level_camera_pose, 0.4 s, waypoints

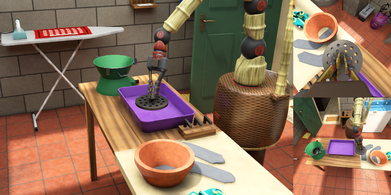R 30 677 1513, -17 89 -43, -93 0 37, 12. Base. Camera 926, 0 42 91, 100 -1 0
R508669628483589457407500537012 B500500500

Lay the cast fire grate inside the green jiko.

R480665655467588467428499570000
